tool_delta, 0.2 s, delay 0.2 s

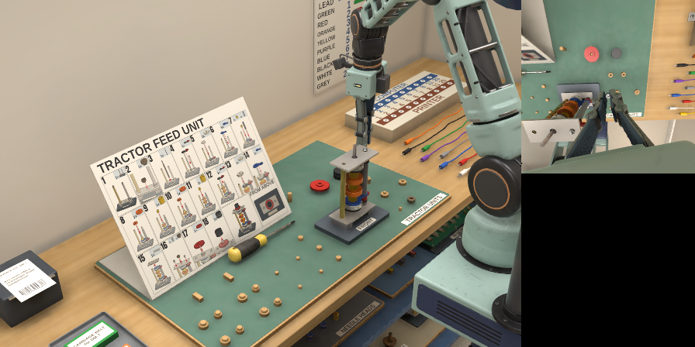R 216 775 1435, 0 100 0, 52 0 85, 9. Base. Camera 1748, -2 52 86, 100 4 0

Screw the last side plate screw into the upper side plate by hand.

R492445451500500401491
